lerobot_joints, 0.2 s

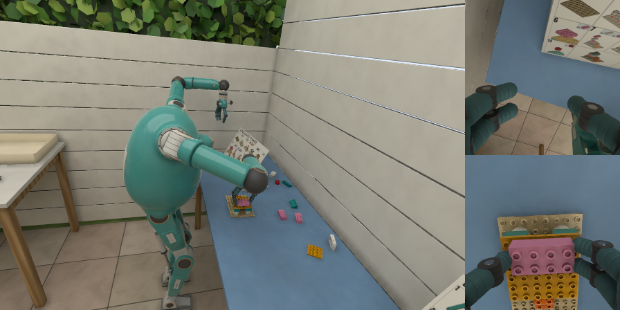R joints 72 55 -79 119 74 -78 -96, 351 -146 85, -1 1 -100, -100 6 1, 57, tips 0 -38 145, 12 37 146, -12 37 146. L joints 80 109 -65 108 -71 92 -53, 341 469 331, -1 0 -100, 30 -95 0, 50, tips 0 34 145, 12 -33 146, -12 -33 146. Torso joints 486. Base. Camera -20 -1117 827, 26 87 -42, 97 -24 9
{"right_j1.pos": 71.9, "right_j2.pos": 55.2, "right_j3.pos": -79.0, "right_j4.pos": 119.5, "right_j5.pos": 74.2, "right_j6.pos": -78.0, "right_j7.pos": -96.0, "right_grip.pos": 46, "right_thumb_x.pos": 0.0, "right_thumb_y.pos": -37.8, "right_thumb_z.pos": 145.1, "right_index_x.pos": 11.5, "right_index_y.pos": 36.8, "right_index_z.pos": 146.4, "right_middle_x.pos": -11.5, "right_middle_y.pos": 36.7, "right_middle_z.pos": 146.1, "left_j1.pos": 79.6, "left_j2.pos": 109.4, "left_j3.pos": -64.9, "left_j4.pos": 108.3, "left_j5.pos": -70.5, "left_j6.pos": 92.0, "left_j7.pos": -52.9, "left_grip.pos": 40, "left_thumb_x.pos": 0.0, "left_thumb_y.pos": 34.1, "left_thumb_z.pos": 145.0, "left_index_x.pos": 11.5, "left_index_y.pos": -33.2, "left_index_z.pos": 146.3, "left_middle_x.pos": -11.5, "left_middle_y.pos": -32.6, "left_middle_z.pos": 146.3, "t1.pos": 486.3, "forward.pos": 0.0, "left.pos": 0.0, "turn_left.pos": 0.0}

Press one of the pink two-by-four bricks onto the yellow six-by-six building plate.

{"right_j1.pos": 71.5, "right_j2.pos": 54.8, "right_j3.pos": -79.3, "right_j4.pos": 119.0, "right_j5.pos": 73.6, "right_j6.pos": -77.6, "right_j7.pos": -96.0, "right_grip.pos": 34, "right_thumb_x.pos": 0.0, "right_thumb_y.pos": -9.1, "right_thumb_z.pos": 137.1, "right_index_x.pos": 11.5, "right_index_y.pos": 12.8, "right_index_z.pos": 141.4, "right_middle_x.pos": -11.5, "right_middle_y.pos": 13.8, "right_middle_z.pos": 141.2, "left_j1.pos": 79.6, "left_j2.pos": 109.4, "left_j3.pos": -64.9, "left_j4.pos": 108.4, "left_j5.pos": -70.5, "left_j6.pos": 92.0, "left_j7.pos": -52.9, "left_grip.pos": 40, "left_thumb_x.pos": 0.0, "left_thumb_y.pos": 34.4, "left_thumb_z.pos": 145.0, "left_index_x.pos": 11.5, "left_index_y.pos": -33.5, "left_index_z.pos": 146.3, "left_middle_x.pos": -11.5, "left_middle_y.pos": -32.9, "left_middle_z.pos": 146.3, "t1.pos": 486.3, "forward.pos": 0.1, "left.pos": 0.0, "turn_left.pos": 0.0}
